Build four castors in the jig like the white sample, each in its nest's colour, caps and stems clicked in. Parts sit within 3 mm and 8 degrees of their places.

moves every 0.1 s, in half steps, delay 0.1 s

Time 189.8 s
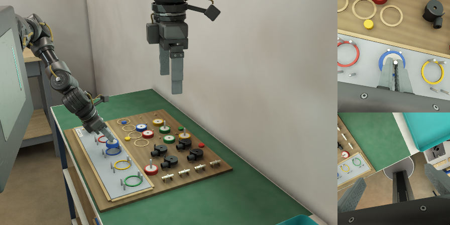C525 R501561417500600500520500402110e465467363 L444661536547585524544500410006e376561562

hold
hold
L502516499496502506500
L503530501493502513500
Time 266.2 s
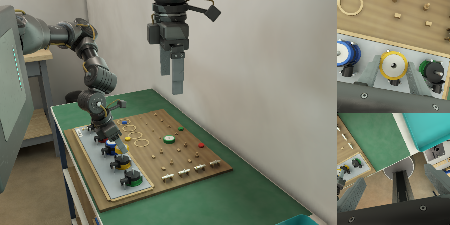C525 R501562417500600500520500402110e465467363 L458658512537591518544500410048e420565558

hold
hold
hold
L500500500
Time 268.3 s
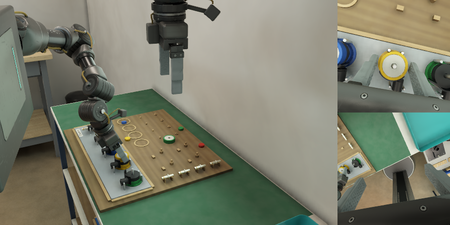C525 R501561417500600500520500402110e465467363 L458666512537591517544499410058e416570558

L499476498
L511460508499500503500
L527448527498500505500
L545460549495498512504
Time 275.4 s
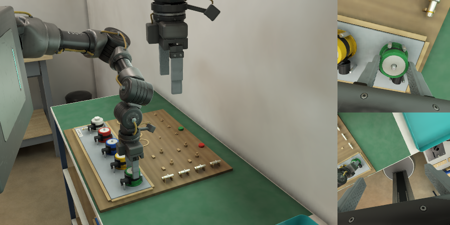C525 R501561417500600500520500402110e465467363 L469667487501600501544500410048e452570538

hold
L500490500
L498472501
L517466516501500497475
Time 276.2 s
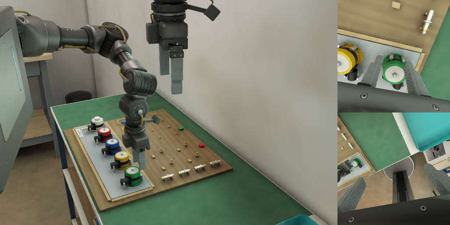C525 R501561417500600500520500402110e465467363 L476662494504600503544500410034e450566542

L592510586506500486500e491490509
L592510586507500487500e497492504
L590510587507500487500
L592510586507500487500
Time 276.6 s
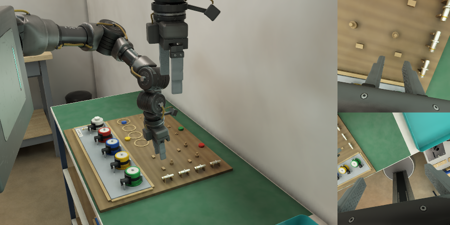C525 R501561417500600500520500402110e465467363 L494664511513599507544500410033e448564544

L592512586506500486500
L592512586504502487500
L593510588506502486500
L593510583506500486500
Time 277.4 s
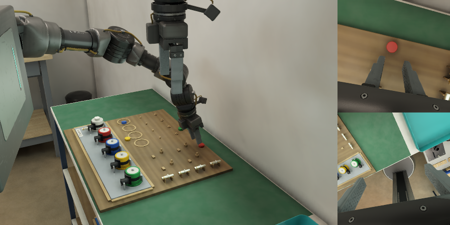C525 R501561417500600500520500402110e465467363 L530668544528595514544500410033e457569534

L515500513
L503500501
hold
hold
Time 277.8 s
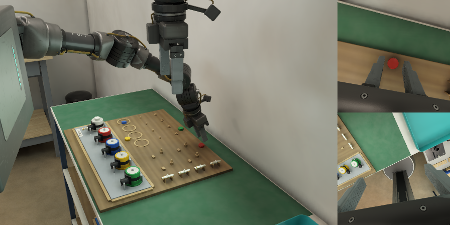C525 R501561417500600500520500402110e465467363 L534669549531594515544500410033e460571531

L499516498
L498530496
L498540496
L499534498
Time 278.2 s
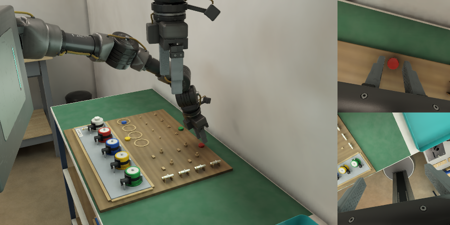C525 R501561417500600500520500402110e465467363 L534671548531594515544500410033e460573529

L499524498
hold
hold
L500500500500500500466
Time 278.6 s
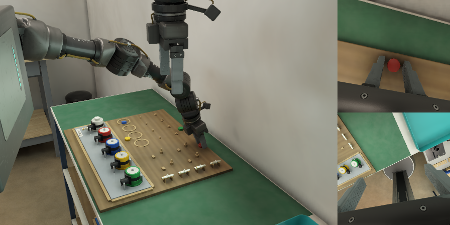C525 R501561417500600500520500402110e465467363 L534676548531594515544500410033e461577526

hold
hold
hold
hold
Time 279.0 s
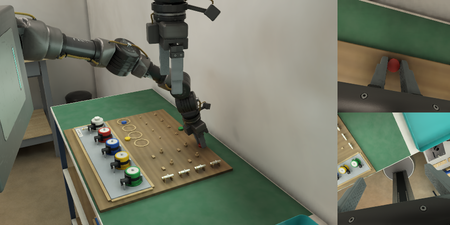C525 R501561417500600500520500402110e465467363 L534676548531594515544500410022e461577526

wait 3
L499484498
L495468498
L466460504
L429462511e437450585
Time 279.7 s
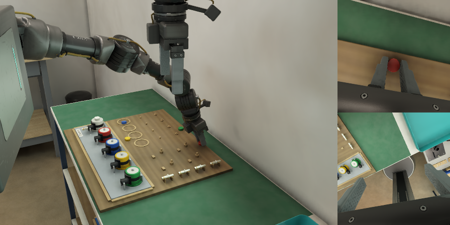C525 R501561417500600500520500402110e465467363 L533673548531594515544500410022e460575529

L401470516
L389478515
L385484515
L385484515
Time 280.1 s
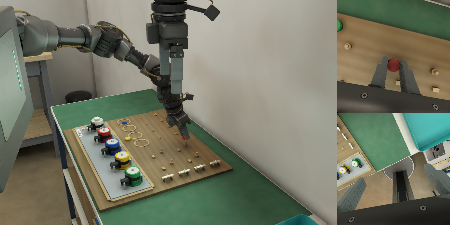C525 R501561417500600500520500402110e465467363 L514667551531594516544500410022e445566545

L386484514
L386484514
L385484515
L385484517
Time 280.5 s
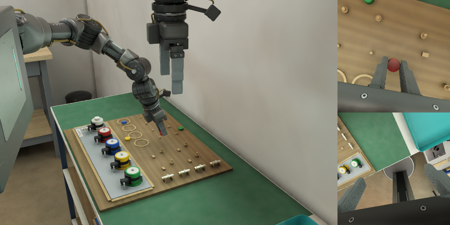C525 R501561417500600500520500402110e465467363 L492664554531594515544500410022e425561557

L383486516
L385486515
L387484516
L389484515
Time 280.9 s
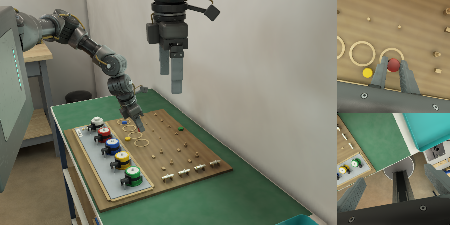C525 R501561417500600500520500402110e465467363 L469661557531594515544500410022e404557563

L386484514
L386484514
L389486515
L400490514
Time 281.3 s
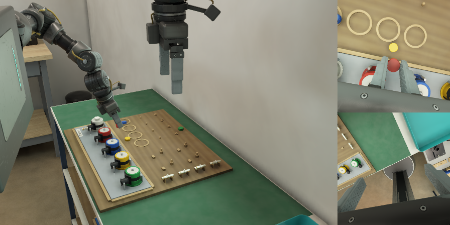C525 R501561417500600500520500402110e465467363 L447658560531594515544500410022e382552563

L428506509
L462518505
L489518501
hold
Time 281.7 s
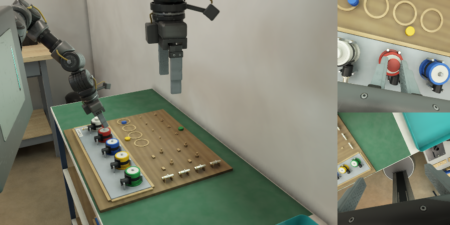C525 R501561417500600500520500402110e465467363 L434659562531594515544500410022e370548561

L502502499
hold
hold
hold
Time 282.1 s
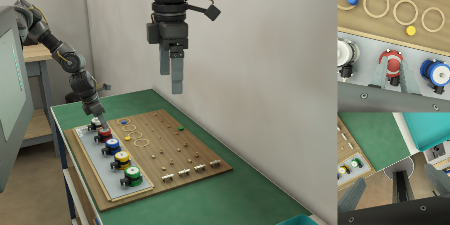C525 R501561417500600500520500402110e465467363 L434660562531594515544500410022e370548562

L499502498
L496504497498500501500
L496508497
L497510499
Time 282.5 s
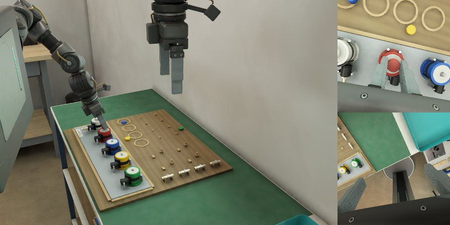C525 R501561417500600500520500402110e465467363 L434660561530594515544500410022e370548562

L499516498
L500520500
L500520500
L499524498
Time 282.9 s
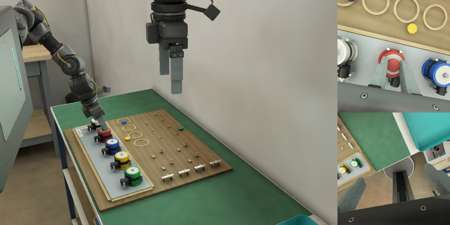C525 R501561417500600500520500402110e465467363 L434662561531594515544500410022e372549562

L497526499
L498524501
L499516498
L499510498
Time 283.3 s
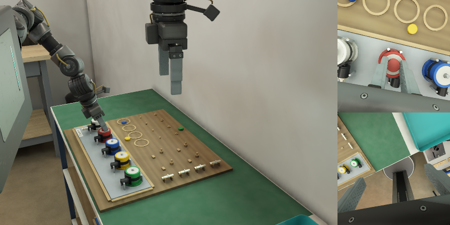C525 R501561416500600500520500402110e465467363 L434663561532594516544500410022e372549562

L499508498
hold
hold
L499502498
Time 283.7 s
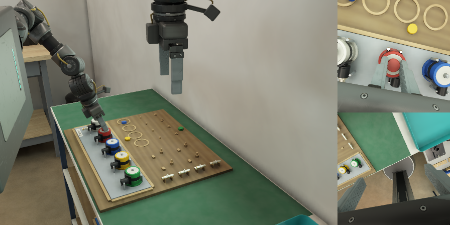C525 R501561417500600500520500402110e465467363 L434662561531594515544500410022e372549562

L499496498
hold
L500496500
hold
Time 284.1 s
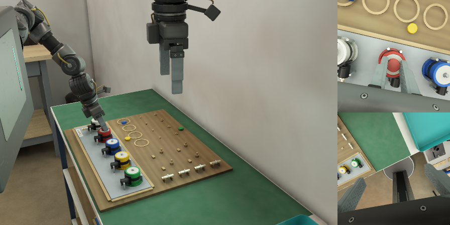C525 R501561418500600500520500402110e465467363 L434662561530594514544500410022e372549562

hold
hold
hold
L500502500
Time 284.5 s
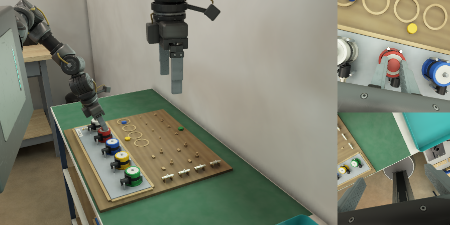C525 R501561417500600500520500402110e465467363 L434662561530594515544500410022e371549562

L500504500499500498510
L499504498
hold
hold
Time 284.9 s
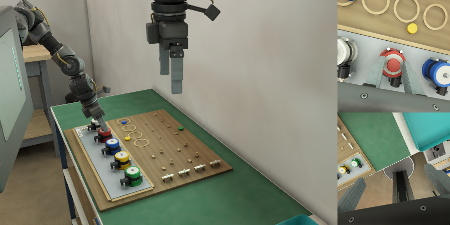C525 R501561417500600500520500402110e465467363 L434663561531594514544499410032e372549562

L500496500
L500482500e484498495
Re497502499 L501468502500498500500e475496495
L504470512496488502500e484496495
L508482525495476503500e504500500
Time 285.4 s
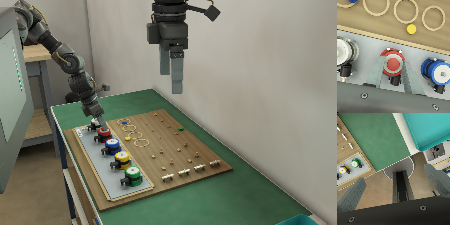C525 R501562417500600500520500402110e465467363 L434660562531594514544499410032e369549561

L513500536491468504500e523506506
L515510539490464507500
L516512541489462505500
L513512540491462504500
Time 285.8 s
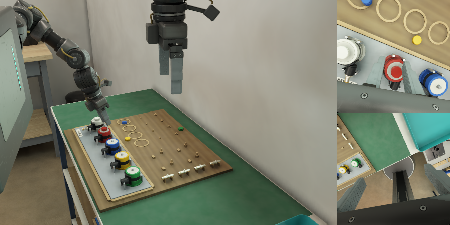C525 R501561417500600500520500402110e465467363 L436658568526596515561496421032e372549562

L513512540491462504500
L511512539490460507500
L513510540489460505500
L516512541489462505500
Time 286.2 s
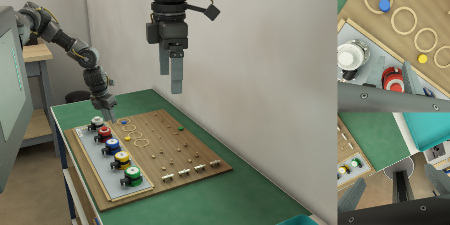C525 R501561417500600500520500402110e465467363 L438661576518597514580493440032e379551563

L515512539491462504500
L513512540491462504500
L513510540489460505500
L513510540489462505500
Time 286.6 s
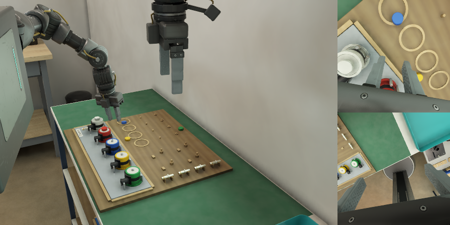C525 R501561417500600500520500402110e465467363 L441663584512599511593493464032e388554564

L514512538489462505500e557512498
L513514540492462506500
L516512541492462506500
L515512539490462507500
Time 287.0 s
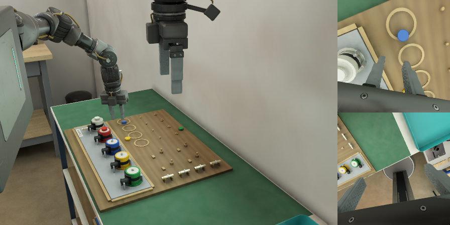C525 R501561417500600500520500402110e465467363 L444666592506600506599494489032e399556563

L514510538489462505500
L513510536491464504500
L509508527495472503500
L507504519496482502500
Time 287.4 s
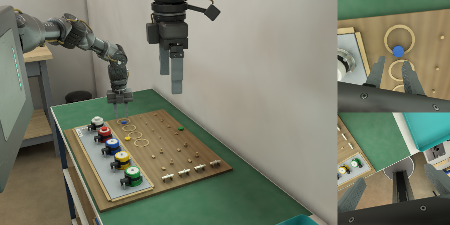C525 R501561417500600500520500402110e465467363 L447668599502600499599498516032e411562561

L503502510498490501500
hold
hold
hold
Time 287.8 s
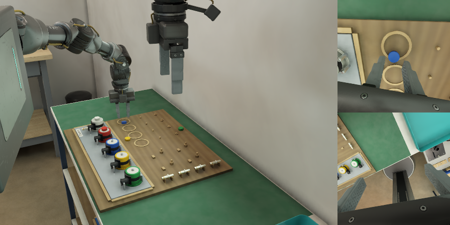C525 R501561417500600500520500402110e465467363 L448669602501600497597500525032e417566559

L500514500503500501500
L499528503
L498538501
L501534502
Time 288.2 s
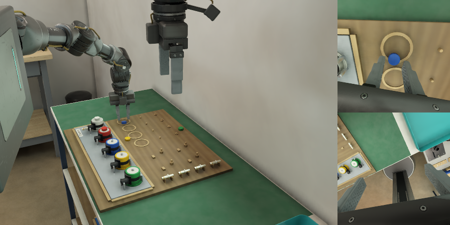C525 R501561417500600500520500402110e465467363 L448672602501600499597500525032e418568558

L500522500
hold
hold
L499498498502500499468
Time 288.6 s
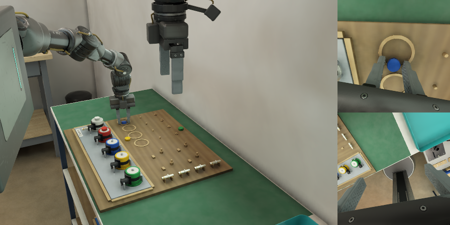C525 R501561417500600500520500402110e465467363 L448676602501600499597500524032e420572556

hold
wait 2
L500500500
hold
hold
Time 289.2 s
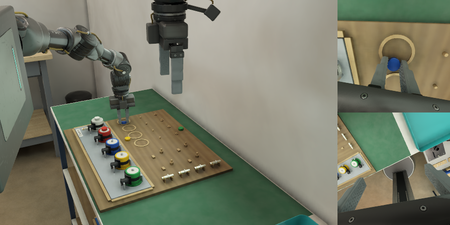C525 R501561417500600500520500402110e465467363 L448676602501600499597499524022e419571557

L500486500
L501470497500502500500
L499462485500510500500
L499466467502520499500
L498472452504528498500
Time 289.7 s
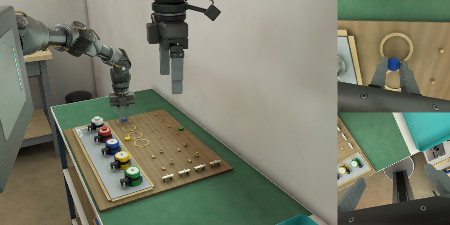C525 R501561417500600500520500402110e465467363 L448672601501600499597499522022e416567559

L498480443504534498500
L497486436504536498500
L497486436504538498500
L498486438505538497500
